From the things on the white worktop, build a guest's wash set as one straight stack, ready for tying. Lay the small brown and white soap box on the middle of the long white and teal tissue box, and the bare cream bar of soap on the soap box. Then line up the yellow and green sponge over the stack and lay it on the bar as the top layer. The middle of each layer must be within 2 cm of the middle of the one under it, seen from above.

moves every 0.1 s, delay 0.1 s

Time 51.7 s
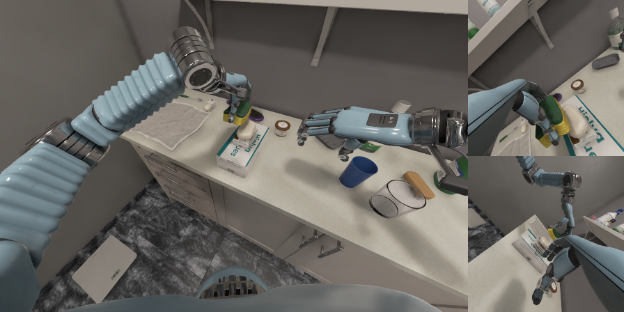C549 R561573322509596525416494553092t516535627i525643628m506643628r489643623l472647606e616577242 L508569360500600500455500411080t517460628i525364627m506363627r489366622l473365606e422554305

L513513496m500501500r500502501
L504510498i500501500l500501500
L500503500t500499500
Lr500502500
Lt499500500
L499501500i500501500
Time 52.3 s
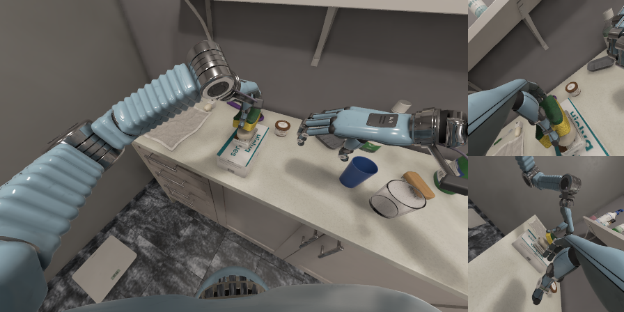C549 R561573322509596525416494553092t516535627i525643628m506643628r489643623l472647606e616577242 L513573359500600500455500411081t517462627i525364627m506363627r489367623l473366607e428556306

L500506500
L500511500t500499500
L500510500t500498500
L500505500500499500500r500501500l500499500
Lt500502501i500496501m500496501r500495501l500494501
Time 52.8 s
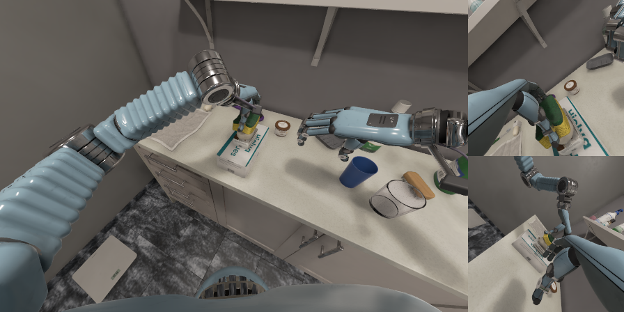C549 R561573322509596525416494553092t516535627i525643628m506643628r489643623l472647606e616577242 L513576359500600500455500411083t516463627i525364627m506363627r489368622l473366607e428559305

Lt500509501i500487501m500488501r500489500l500484500
Lt501509501i500487500m500483500r500479500l499480496
Lt500512498i500487499m500487499r500482499l500487496
Lr500488499l501499500
Lt500505498r500497499l501500500
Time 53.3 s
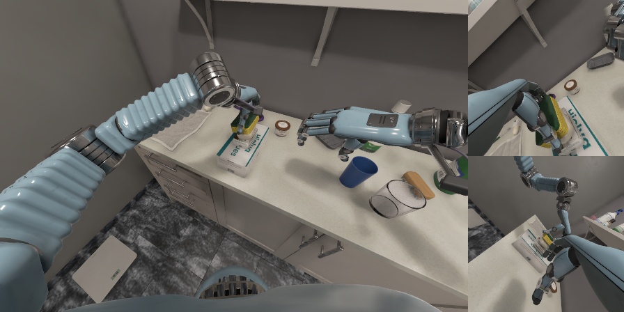C549 R561573322509596525416494553092t516535627i525643628m506643628r489643623l472647606e616577242 L513577359500600500456500410105t516471628i525351628m506349628r489350623l472346604e428559305

Lt500501500l500499499
hold
hold
hold
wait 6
L499498500
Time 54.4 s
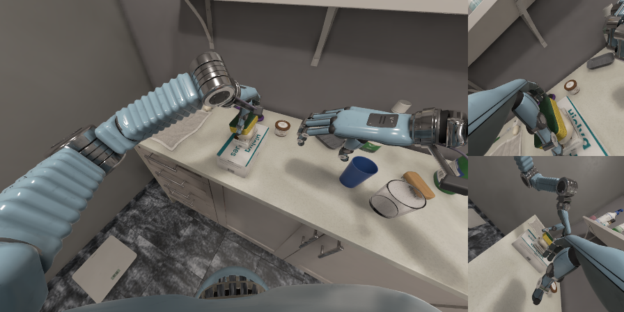C549 R561573322509596525416494553092t516535627i525643628m506643628r489643623l472647606e616577242 L513577359500600500456500410108t516478627i525345627m506345627r489344622l473346605e428559305

L499486500
L498471498
L492462493
L483460488500501500500
L471469480
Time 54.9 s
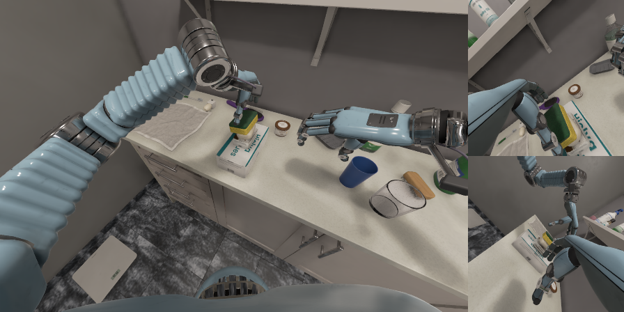C549 R561573322509596525416494553092t516535627i525643628m506643628r489643623l472647606e616577242 L510564357500600501456500410108t516478627i525345627m506345627r489344622l473346605e428553307

L462481473
L459489471e462495481
L461492473
L469494478
L478496484499501501500
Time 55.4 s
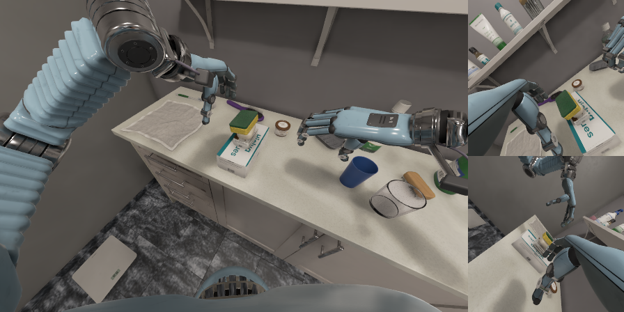C549 R561573322508596525416493553092t516535627i525643628m506643628r489643623l472647606e616577242 L491554343500600501455501411108t516478627i525345627m506345627r489344622l473346605e411548299

L489498492
L496500497
hold
L500500500
hold
hold
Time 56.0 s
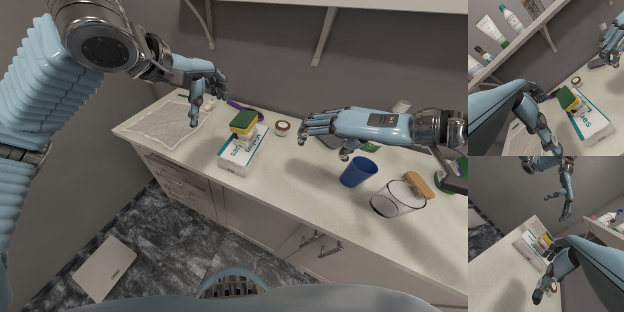C549 R561573322509596525416494553092t516535627i525643628m506643628r489643623l472647606e616577242 L486554340500600500454500411108t516478627i525345627m506345627r489344622l473346604e405547295

hold
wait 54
L512505510499500496500
L524510521499501493500
L532514529499502492500
L536516531499502493500
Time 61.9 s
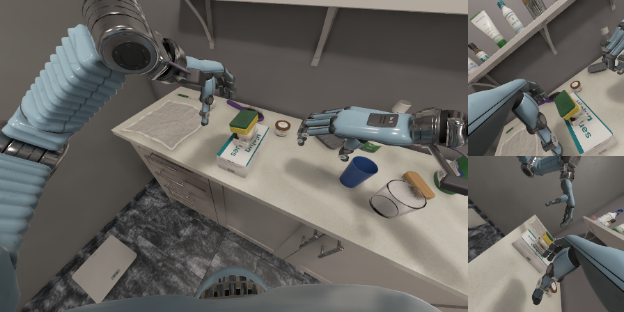C549 R561573322509596525416494553092t516535627i525643628m506643628r489643623l472647606e616577242 L494557346506600499454502411108t516478627i525345627m506345627r489344622l473346604e409550298

L536521531499502493500
L533527528499502493500
L521535518499502494500
L509538508500501495500t500496501i500506500m500506500r500507500l500504502
L502531502t500486500i500512500m500512500r500513500l500511502
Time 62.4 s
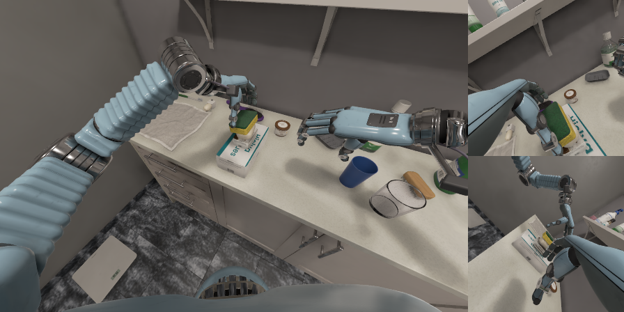C549 R561573322509596525416494553092t516535627i525643628m506643628r489643623l472647606e616577242 L510569359516598494450503413108t516478627i525345627m506345627r489344622l473346604e421561301

L500521500500500498500i500512500m500512500r500513500l500507501
L500510500500500498500t500492499i500505500m500505500r500506500l499502497
Li500505500m500505500r500504500l499501498
hold
hold
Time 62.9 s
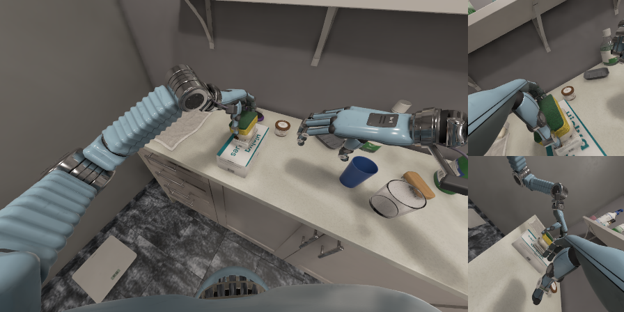C549 R561573322509596525416494553092t516535627i525643628m506643628r489643623l472647606e616577242 L511579360520598495450506413092t516467629i525358627m506358627r489359622l472356606e421568298

Lt500496499
Lt500500501m500501500r500505501l500505500
R498500501i500501500r500497500l500496500 Lt500497501i500505501m500503500r500507501l500506500
R492500507500499500500t500502501i500499500 L500499500t500495501i500506501m500504500
R483500513499497500500t500503501i500496500m500496500l500498500 L500495500
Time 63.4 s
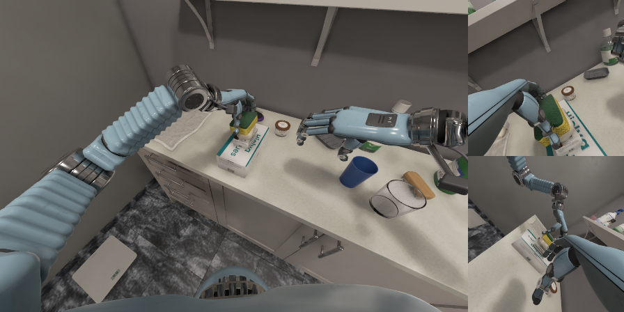C549 R560573322509596525416494553092t516535627i525644628m506643628r489641623l473644606e616577243 L511579360520598495450506413088t516465627i525361627m506361627r489364623l472362607e421568298

R474500521493496502500t500502500i500499500m500500499 L499486500r500502500l500501500
R468500527488495503500t500502500i500499500m500500499 L495478501500499501500
R466500529487495504500t500505501i500497501m500499500e488487554 L481479504501499505500t500496500i500504500m500502500r500503500l500502500
R465500529488495504500t500501500i500499500m500499500e480492553 L467484506502499508500t500497500
R464500529489495503500t500501500i500498500m500498500e475493551 L458491507503499509500t500498500i500503500r500503500l500502500
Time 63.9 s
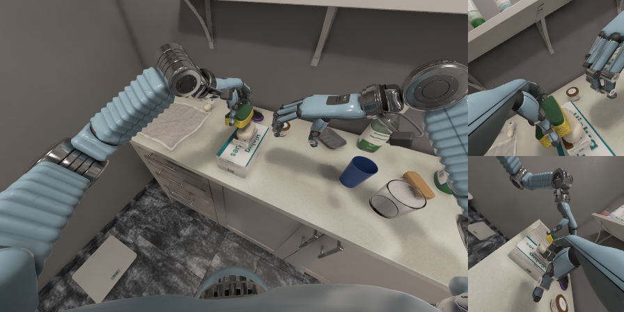C549 R544574335503600508411499546084t516540628i525640628m506641627r489640623l472643606e614570264 L504571361515599496451504413082t516462627i525364627m506363627r489366623l473365607e419562300

R464500529489495502500t500499499i500501499m500499500 L456497508502499508500m500502500r500503500l500502500
R464501529490495502500t500499499i500500499m500499500 L457500508501499507500
R464501529492495502500 L461500507501500506500t500499500
R464500528493496502500t500499500 L469499506501500505500i500501500r500502500
R466500526494496501500 L479500504
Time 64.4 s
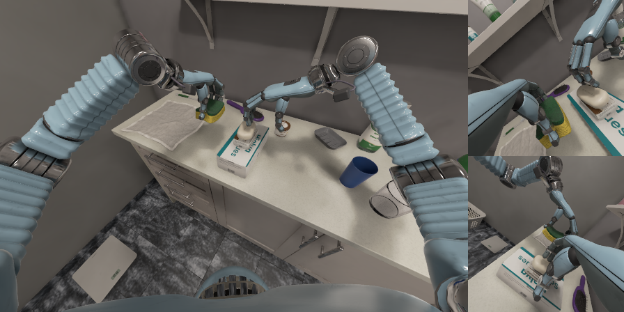C549 R525574351500599488407504537083t516540627i525639627m506640627r489640623l472643606e598566291 L481570366502600500452501412081t516462627i525365627m506364627r489368622l473367607e407557294

R472501521496497501500 L490500502500499501500
R480501515498498501500
R490500507 L501499499t500499500
hold
Lt499500500
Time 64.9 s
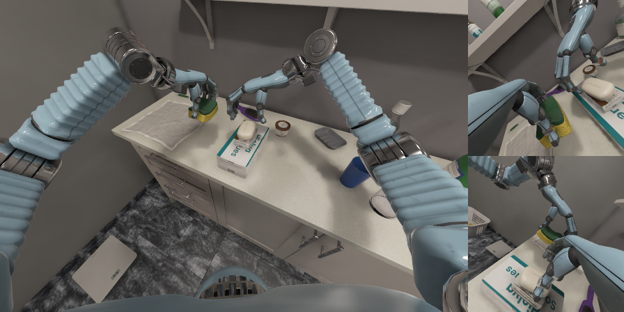C549 R514575359499598481406506533084t516539627i525639627m506640627r489640623l472643606e585563303 L477570367500600500453500412081t516462627i525364627m506364627r489369622l473367607e404556292

hold
R500501500500499500500
R500509500 Lt500499500
R500517499500499499500
R500522499499499497500
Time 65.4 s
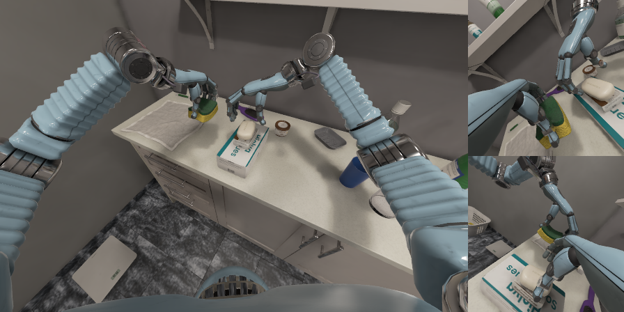C549 R514578359500598482405506532084t516539627i525639627m506640627r489640623l472643606e585564302 L477570367500600500453500412082t516463627i525364627m506364627r489369622l473367607e404556292

R499522499498499495500t500507500i500492500m500493500r500493500l500493500
R499518500t500512500i500488500m500488500r500488500l500488500
R499512500500500498500t500512500i500488500m500488500r500488500l500489500
R500506499t500501500i500499500m500499500
Rt500503500i500497500m500499500r500494500l500494500
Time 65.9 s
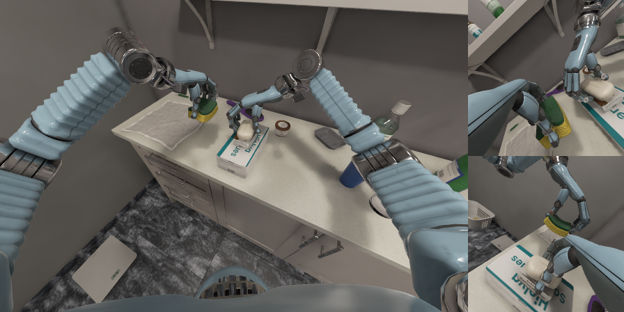C549 R514587359506598480406512531060t516552628i525627627m506628627r489628623l473631607e584567302 L477570367500600500453500412082t516463627i525364627m506364627r489369622l473367607e404556292

Rt500506500i500494500m500498500
Rt500511500i500491500m500494500r500499500l500498500
R500500500500501500500m500496500r500498500l500498500
R500500500500504501500t500510500i499492500m500496500l500496500
R501500500500508502500i499491500m500496500
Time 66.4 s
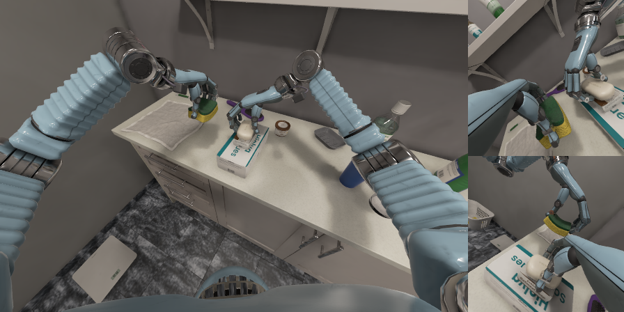C549 R514587359505598480406512531054t516555628i525625627m506626627r489625623l472626607e584567302 L477570367500600500453500412082t516463627i525364627m506364627r489369622l473367607e404556292

R502500499501510503500m500496500
R502501499501509502500t501506500i500494500m500497500
R501501499501505501500t500502500i500499500m500499500r500499500l500501500
Rt500499500i500502500m500502500r500502500l500502500
Rt500496500i500504500m500504500r500504500l500505500
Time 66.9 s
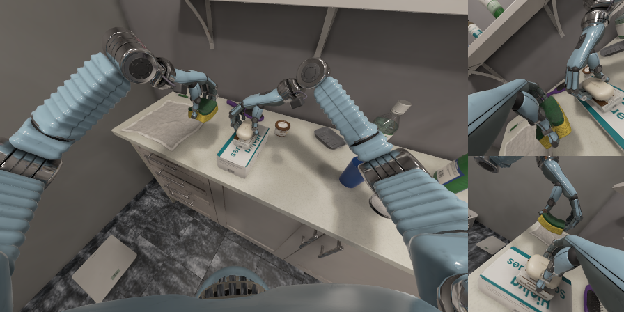C549 R514587359499598481411508545054t516555628i525625627m506625627r489624623l472623607e587570298 L477570367500600500453500412082t516463627i525364627m506364627r489369622l473367607e404556293

Rt500494500i500505500m500506500r500507500l500507500
Rt500486500i500512500m500513500r500512500l501512500
R500500500i500509500m500509500
Rt500493500i500505500
Rl499505500
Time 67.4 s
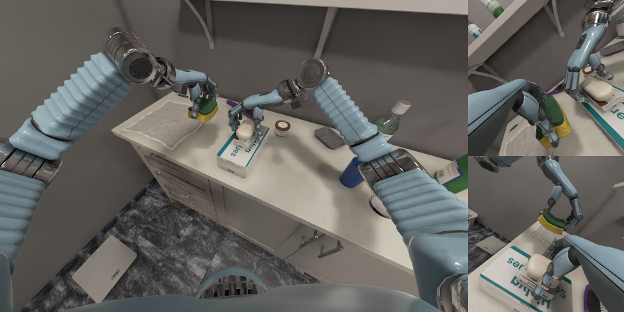C549 R514587359499598481411508545080t516541628i525637627m506638628r489637623l473637607e587570298 L477570367500600500453500412082t516463627i525364627m506364627r489369622l473367607e404556292

hold
hold
R500484499t500496499i500504500m500504500r500504500l500504500
R502470498
R513466490 L503499499
R525469480500501500500 L508500498
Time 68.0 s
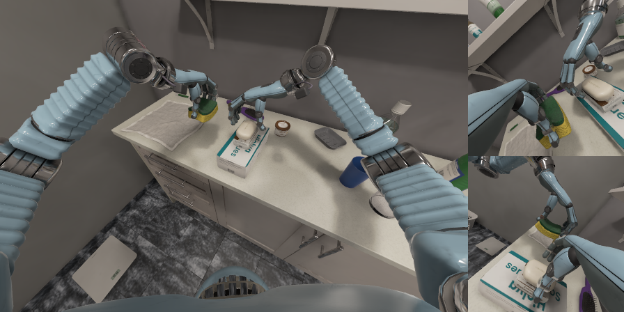C549 R515579358499598481411508545087t516537627i525641627m507641628r489641623l472644607e588567299 L477570367500600500453500412082t516463627i525364627m506364627r489369622l473367607e405556292

R536480473 L515500496
R542493468499501500500 L519500495
R544498466499501500500 L524501495
R544499466499501500500 L528501493
R544500466499501500500 L531500492
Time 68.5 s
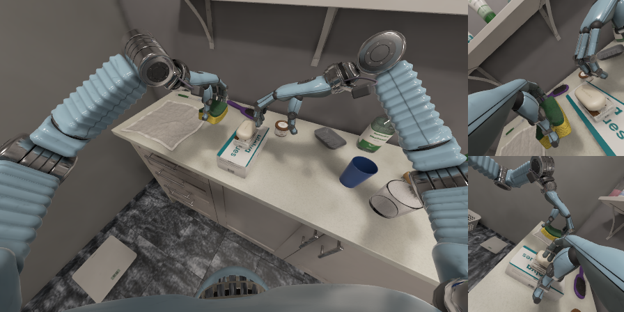C549 R536572342498598482412507547088t516537627i525641627m507641628r489642623l472644607e604565286 L487570365500600500453500412082t516463627i525364627m506364627r489369622l473367607e409556296

R543500466499501500500 L533500492
R542499467 L534501493
R539499469499501499500e517501463 L533501493
R532500475 L528502493
R522500483 L524501494
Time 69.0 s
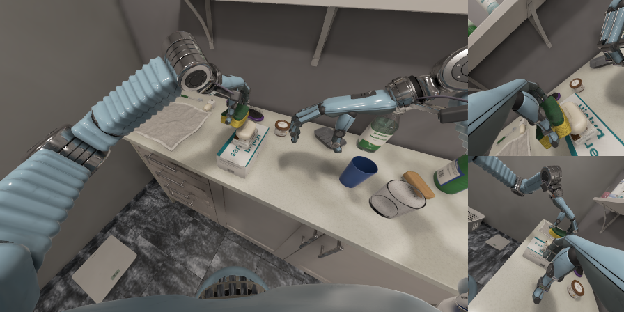C549 R558571324498598482413507549088t516537627i525641627m507641628r489642623l472644607e617565263 L506570360500600500453500412082t516463627i525364627m506364627r489369622l473367607e421557303

R511500491 L518500496
L513500497
L507500498
L502500499
hold
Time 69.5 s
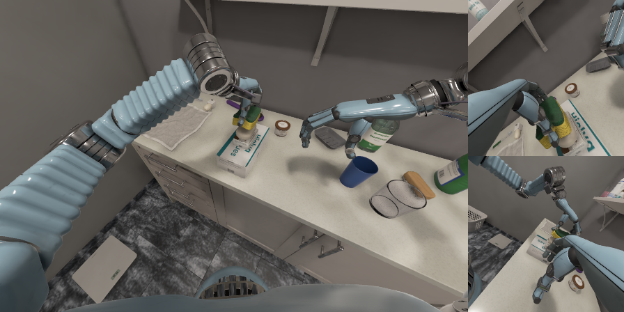C549 R562571321498598481413508549088t516537627i525641627m507641628r489642623l472644607e619566257 L513571358500600500453500412082t516463627i525364627m506364627r489369622l473367607e429557306

hold
L499504500
L499509500
L499510499e497502498
L500508499
L500505500
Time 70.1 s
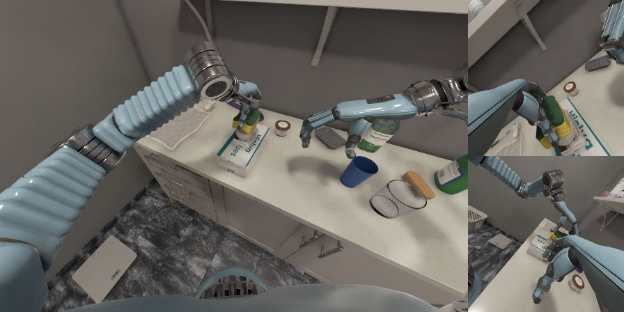C549 R562571321498598481413508549088t516537627i525641627m507641628r489642623l472644607e619565257 L513574358500600500453500412082t516463627i525364627m506364627r489369622l473367607e428558305

L500503500i500501500
L500502500t500504501i500496501m500496501r500495501l500494501
Lt500510501i500487501m500487501r500486501l500484500
Lt501509500i500487500m500482500r500482500l499479496
Lt500512498i500487499m500486499r500485499l500486495
